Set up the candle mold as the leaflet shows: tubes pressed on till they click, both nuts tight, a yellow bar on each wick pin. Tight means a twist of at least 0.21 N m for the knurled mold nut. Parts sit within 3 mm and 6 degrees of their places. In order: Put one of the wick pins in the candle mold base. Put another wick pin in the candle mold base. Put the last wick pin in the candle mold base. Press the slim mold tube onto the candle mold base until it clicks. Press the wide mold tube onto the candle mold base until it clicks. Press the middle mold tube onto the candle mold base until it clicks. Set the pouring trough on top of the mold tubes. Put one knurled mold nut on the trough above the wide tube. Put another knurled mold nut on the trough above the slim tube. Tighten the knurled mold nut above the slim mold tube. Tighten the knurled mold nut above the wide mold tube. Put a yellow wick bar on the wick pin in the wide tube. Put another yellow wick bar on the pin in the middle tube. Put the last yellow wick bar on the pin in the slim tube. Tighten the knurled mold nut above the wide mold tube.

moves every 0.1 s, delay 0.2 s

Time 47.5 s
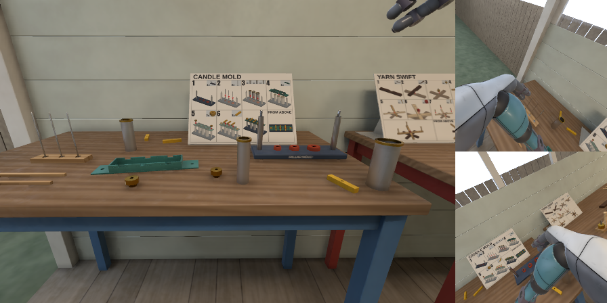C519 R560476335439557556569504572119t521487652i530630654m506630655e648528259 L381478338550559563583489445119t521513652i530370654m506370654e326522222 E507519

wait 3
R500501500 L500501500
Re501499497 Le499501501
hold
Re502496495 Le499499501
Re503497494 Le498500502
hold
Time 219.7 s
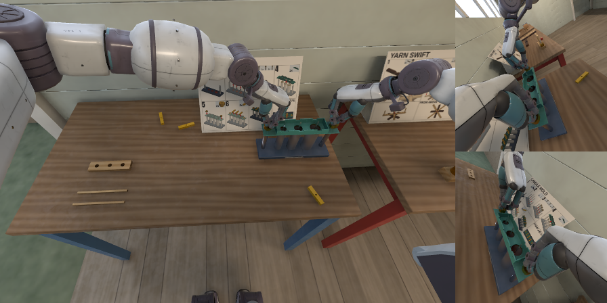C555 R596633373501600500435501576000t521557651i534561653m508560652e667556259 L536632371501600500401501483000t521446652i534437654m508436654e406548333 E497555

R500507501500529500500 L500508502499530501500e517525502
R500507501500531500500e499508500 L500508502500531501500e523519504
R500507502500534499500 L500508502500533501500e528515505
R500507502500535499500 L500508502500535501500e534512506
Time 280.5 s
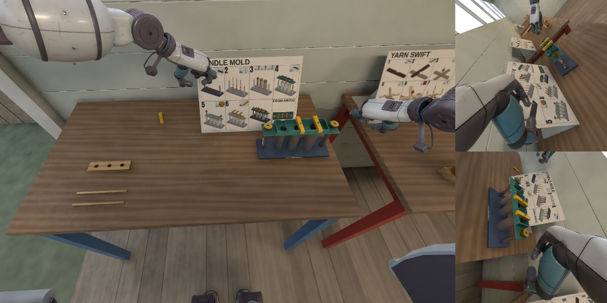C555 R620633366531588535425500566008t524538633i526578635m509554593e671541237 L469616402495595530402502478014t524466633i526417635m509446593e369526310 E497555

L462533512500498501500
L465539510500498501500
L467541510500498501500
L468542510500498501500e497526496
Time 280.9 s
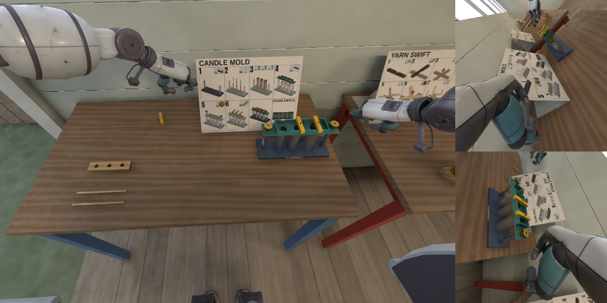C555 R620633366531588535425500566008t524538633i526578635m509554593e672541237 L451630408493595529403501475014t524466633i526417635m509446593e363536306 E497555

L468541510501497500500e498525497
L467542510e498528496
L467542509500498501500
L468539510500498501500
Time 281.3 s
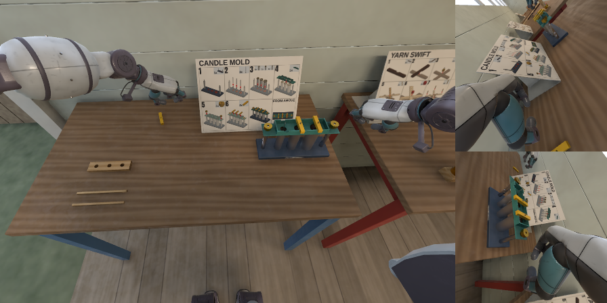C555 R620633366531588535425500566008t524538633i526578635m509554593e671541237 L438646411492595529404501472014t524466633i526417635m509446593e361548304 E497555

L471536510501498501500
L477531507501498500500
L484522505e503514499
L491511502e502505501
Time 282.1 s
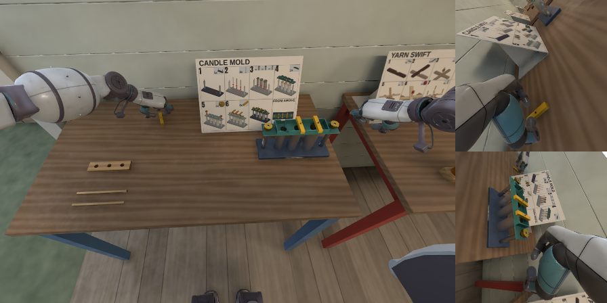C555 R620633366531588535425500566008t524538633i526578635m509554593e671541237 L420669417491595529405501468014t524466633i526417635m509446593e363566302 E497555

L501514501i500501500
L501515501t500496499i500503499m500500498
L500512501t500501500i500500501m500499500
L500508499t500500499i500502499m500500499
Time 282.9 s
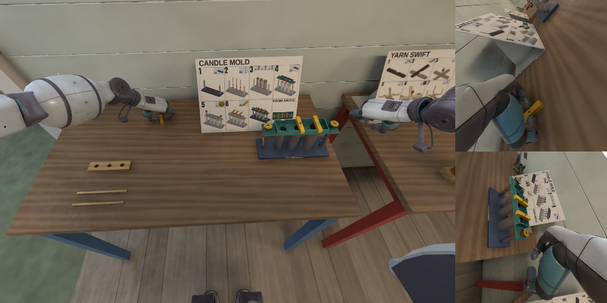C555 R620633366531588535425500566008t524538633i526578635m509554593e671541238 L420675417491595529405501468011t524464633i526420634m509446592e365570303 E497555

L499501500t501495498i501504499
Li501504499m500500496
L499500500t500497499m500500496
Lt500498500i500502500m500500496
Lt500498500i500502500m500500496
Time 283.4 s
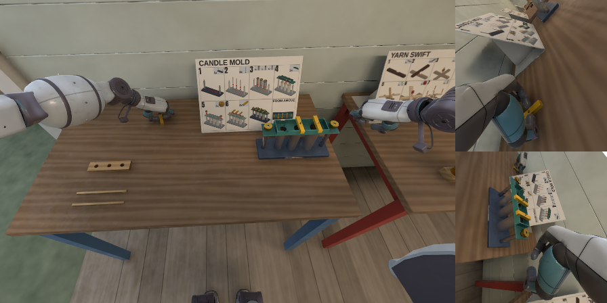C555 R620633366531588535425500566008t524538633i526578635m509554593e671541237 L420675417491595529405500468004t525460631i527424633m509447588e365570302 E497555

Lm500500496
Lt500498500i500502500m500500496
Lt500497500i500502500m500499497
Li500503500m500499498
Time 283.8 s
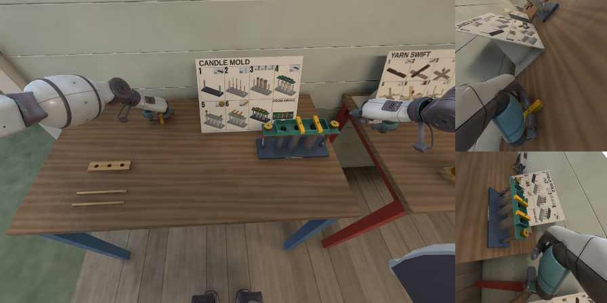C555 R620633366531588535425500566008t524538633i526578635m509554593e671541237 L420675417491595529405500468002t525458631i527426633m509446583e365570302 E497555

L500499500t500497500m500498498
L500493500t500496499i500504499
L500486500
L500482500i501504499
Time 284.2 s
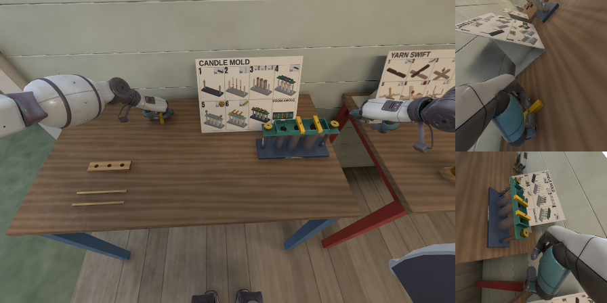C555 R620633366531588535425500566008t524538633i526578635m509554593e671541237 L420675417491595529405500468001t525458632i527427634m509445580e365570302 E497555

L500484499t501496499e496486501
L500491499i501505498e498490502
Lt501495498e500497501
hold
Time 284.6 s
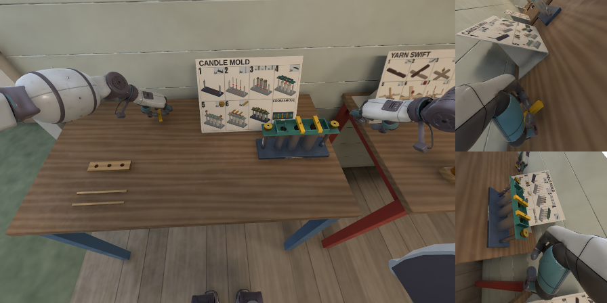C555 R620633366531588535425500566008t524538633i526578635m509554593e671541237 L420668417491595529405500468001t524457632i527427635m509444579e363566302 E497555

L500500501
hold
hold
L510497493
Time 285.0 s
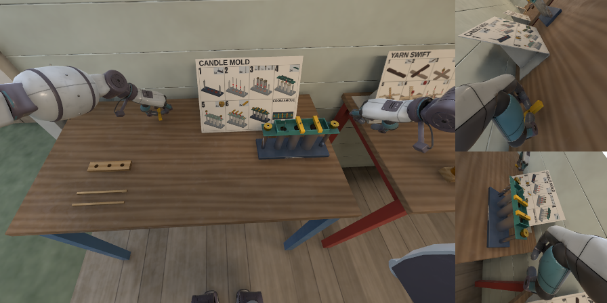C555 R620633366531588535425500566008t524538633i526578635m509554593e671541237 L420668417491595529405500468001t524457632i527427635m509444579e363565302 E497555

L521493486500501500500
L532488480500502500500
L538486475500503500500
L542485472499503500500e499475504
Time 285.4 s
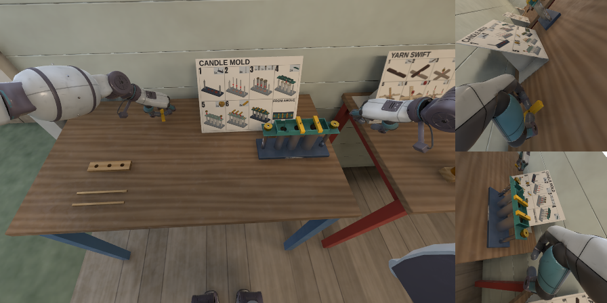C555 R620633366531588535425500566008t524538633i526578635m509554593e672541237 L426666413491595529405500469001t524457632i527427635m509444579e362563302 E497555

L543485472499503499500e502473507
L544484472499503499500
L543486472499503499500
L543485472499503499500
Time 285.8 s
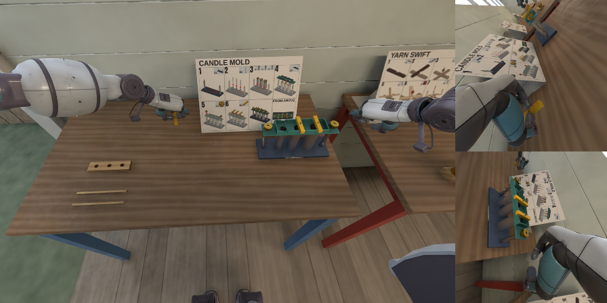C555 R620633366531588535425500566008t524538633i526578635m509554593e671541237 L444659401493595530404501473001t524457632i527427635m509444579e361552303 E497555

L544485471499503499500e508483509
L544484473500503499500e509488509
L545485474500503499500
L546483478500503500500
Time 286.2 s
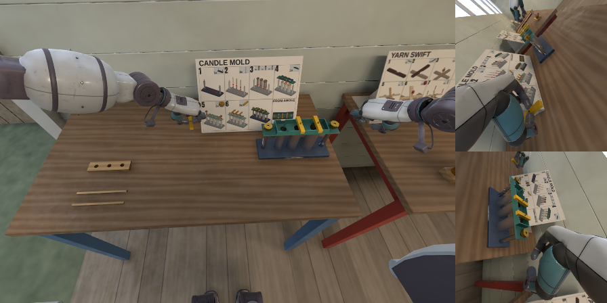C555 R620633366531588535425500566008t524538633i526578635m509554593e671541237 L463652389495595529403502478001t524457632i527427635m509444579e365542307 E497555

L547485480499503500500
L549485484499503499500
L550485488499503499500e524500518
L551484492500503499500e528498520
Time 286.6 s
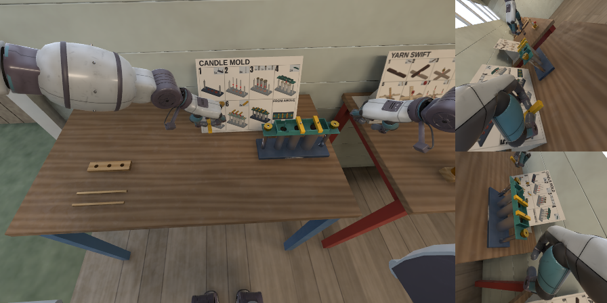C555 R620633366531588535425500566008t524538633i526578635m509554593e671541237 L484646379496596529402502482001t524457632i527427635m509444579e370540312 E497555

L552484495500503499500e531498521
L551486495500502499500e533499521
L551484496500502499500
L551484496500503499500
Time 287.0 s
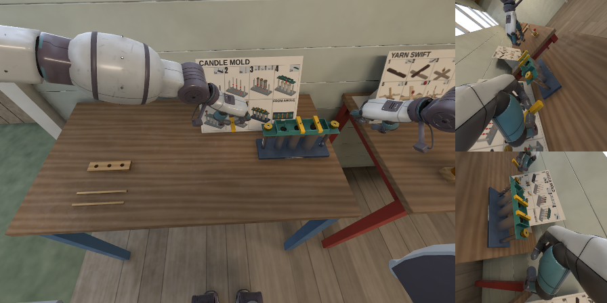C555 R620633366531588535425500566008t524538633i526578635m509554593e671541237 L506639376499596529401503486001t524457632i527427635m509444579e382540320 E497555

L551485496500503499500
L551485496500503499500e539496517
L551484496500503499500e541494515
L550486496501503500500e540496513
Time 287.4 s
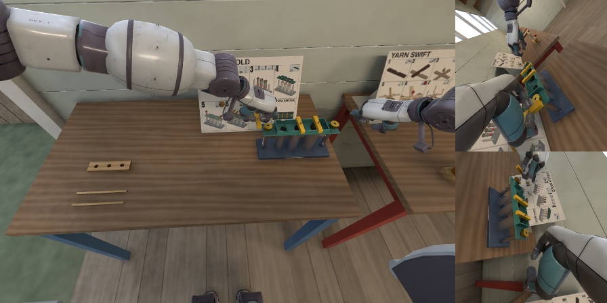C555 R620633366531588535425500566008t524538633i526578635m509554593e671541237 L526633374500596528401503489001t524457632i527427635m509444579e398539329 E497555

L545492496e538500511
L531504497500502499500
L515513499
L503512500
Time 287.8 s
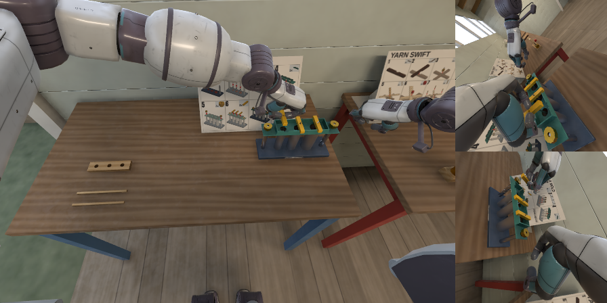C555 R620633366531588535425500566008t524538633i526578635m509554593e671541238 L549628373502596529400504493001t524457632i527427635m509444579e415537335 E497555

L499504500
hold
hold
hold
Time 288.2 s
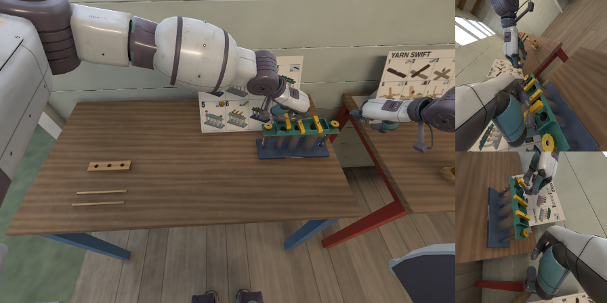C555 R620633366531588535425500566008t524538633i526578635m509554593e672541237 L551631373503596529400504494001t524457632i527427635m509444579e419541336 E497555

hold
L500504501
L500508501501500500500
R500500500 L500511500
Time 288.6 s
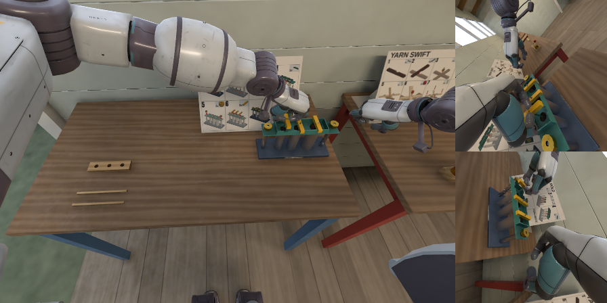C555 R620633366531588535425500566008t524538633i526578635m509554593e671541237 L551632373503596529400504494001t524457632i527427635m509444579e418541336 E497555

L500510500
L500506500
hold
hold
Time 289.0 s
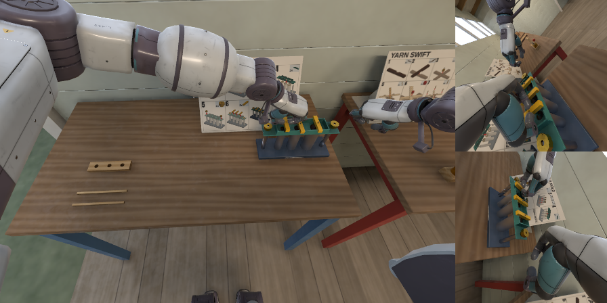C555 R620633366531588535425500566008t524538633i526578635m509554593e671541237 L551635373503596529400504494001t524457632i527427635m509444579e419544336 E497555

hold
L500501500501499500500
L499502500502499499500
L499505500
L500507500
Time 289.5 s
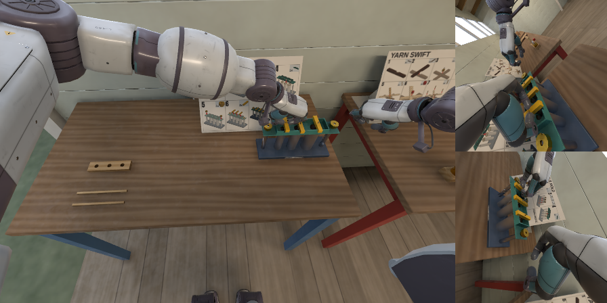C555 R620633366531588535425500566008t524538633i526578635m509554593e671541237 L551636373503595530400505494001t524457632i527427635m509444579e419545336 E497555

hold
hold
L500501500
hold
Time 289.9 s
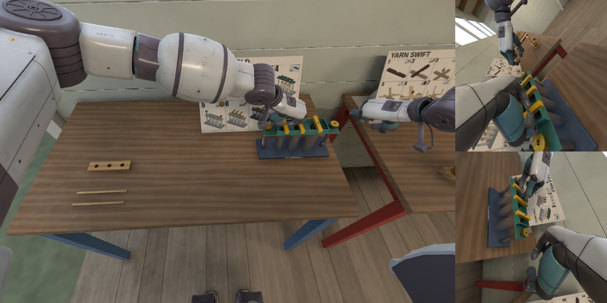C555 R620633366531588535425500566008t524538633i526578635m509554593e671541237 L551638373503595531400505494001t524457632i527427635m509444579e418547336 E497555

Lt501497499i501504498
Lt500499500i500501500
Lt500501500i500499500
hold
Lt500501500
Lt501502500i500499499
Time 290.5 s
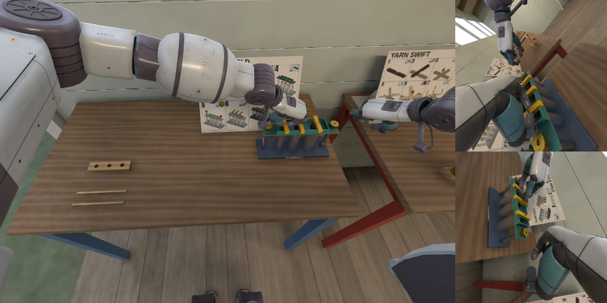C555 R620633366531588535425500566008t524538633i526578635m509554593e671541238 L551638373503595531400505494001t524457632i527426635m509444579e418547336 E497555

Lt500504500i499497499
Lt500504501
Lt501504501i500498500
Lt501504501
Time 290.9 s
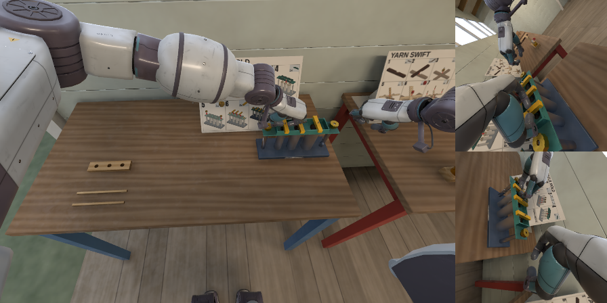C555 R620633366531588535425500566008t524538633i526578635m509554593e671541237 L551638373503595531400505494004t524458631i527424634m509444579e418547336 E497555

Lt501504501
L499501500
Lt501503502
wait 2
L500490500t501504502e500490501
L498479501500499500500
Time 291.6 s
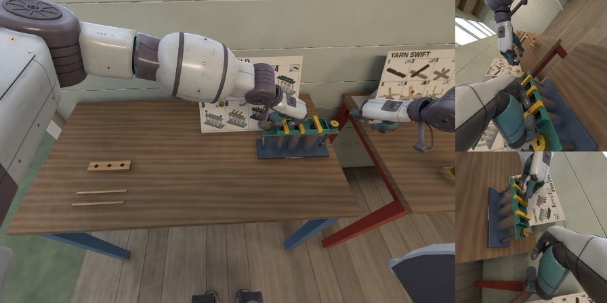C555 R620633366531588535425500566008t524538633i526578635m509554593e671541238 L551638373503595531400505494007t524461632i527423634m509444579e418547336 E497555

L489470504501498500500t500501501i500499501m500501503
L477470505503496501500t499498500m500502508
L464475508504494502500i499499501m500502509
L457482510505492502500i499499500m500501509e466488488
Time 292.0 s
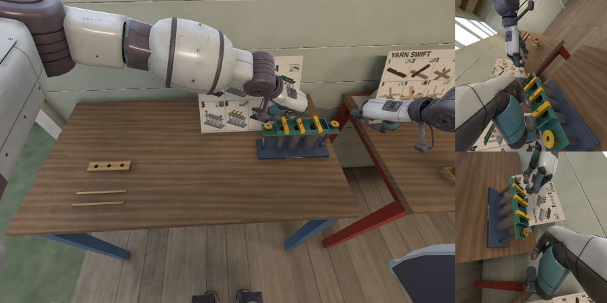C555 R620633366531588535425500566008t524538633i526578635m509554593e671541237 L549630373502595532400505492011t525465634i527422634m509444579e416541335 E497555

L454485512506491503500m500499506
L455485512506491503500m500499504
L457486511505492503500
L460487510504493503500e473490487
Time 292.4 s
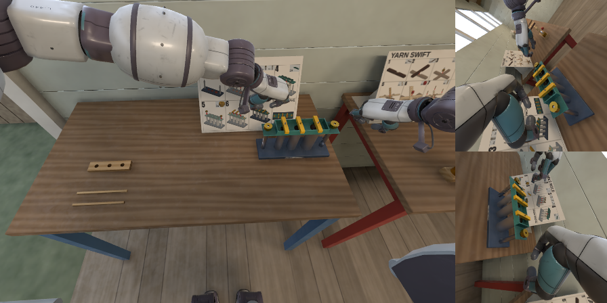C555 R620633366531588536425500566008t524538633i526578635m509554593e672541237 L532621378496592539402503482008t524463634i526421635m509446591e402536330 E497555

L468489508504494503500m500500501
L477493506503495503500
L488497503
hold
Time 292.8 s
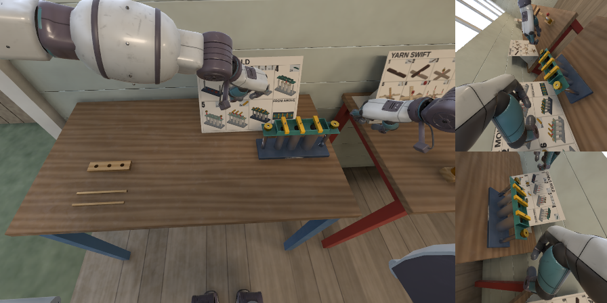C555 R620633366531588535425500566008t524538633i526578635m509554593e672541237 L513615382487589545404501471009t524462634i526421635m509446593e389533324 E497555

hold
hold
R500495506500496500500
R500490512500491500500
